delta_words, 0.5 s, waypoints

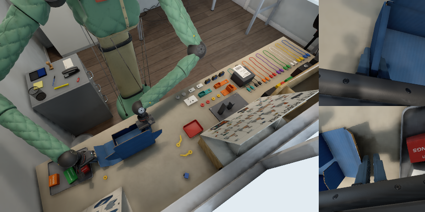R -425 988 195, 27 95 15, -84 31 -45, 9. L -106 1011 369, 25 85 -46, -88 0 -48, 9. Base. Camera 1033, -4 87 49, 100 4 0

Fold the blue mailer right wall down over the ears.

R right 37 up 44 away 19 tipaway 0 open 1 L down 8 away 1 tipnear 2 tipright 1 close 2 B500500500
